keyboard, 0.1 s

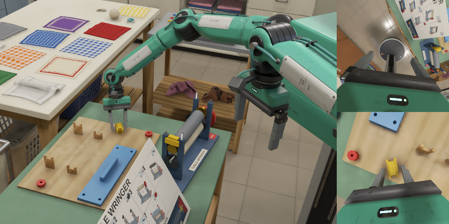R -165 968 1340, 11 91 -40, -97 1 -25, 47. L 217 507 708, 0 100 0, -48 0 88, 110. Base. Camera 999, 2 55 83, 100 -4 0

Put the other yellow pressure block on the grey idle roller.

R> x40
